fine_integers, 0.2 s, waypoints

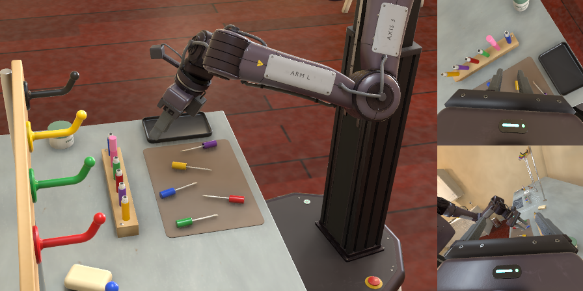R 510 -146 1136, 6 100 -7, 92 -8 -39, 110. L 514 129 885, 42 -21 -88, -69 -71 -16, 32. Camera 924 1292 1724, -34 -74 -58, -91 40 3
50994,-14617,113600,-14668,-9063,-9228,11000,51426,12853,88469,27798,-11923,7547,3228

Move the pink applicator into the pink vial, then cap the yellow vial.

50987,-14591,113600,-14673,-9076,-9237,11000,50491,13001,87763,28451,-11400,5528,3528
